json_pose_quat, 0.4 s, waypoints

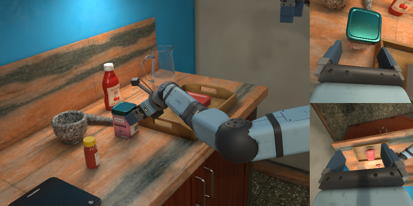R 432 13 418, 0 0 -100, 0 100 0, 94. L 855 317 97, 79 6 -62, 7 -100 0, 94. Camera 127 1176 647, 55 -73 -41, -81 -58 -6
{"right": {"position": [0.432, 0.013, 0.418], "rotation": [0.000, 0.000, 1.000, 0.000], "gripper": 0.094}, "left": {"position": [0.855, 0.317, 0.097], "rotation": [0.015, -0.898, -0.034, -0.438], "gripper": 0.094}}

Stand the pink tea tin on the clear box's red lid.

{"right": {"position": [0.432, 0.012, 0.418]}, "left": {"position": [0.890, 0.321, 0.061], "rotation": [0.013, -0.899, -0.029, -0.438]}}
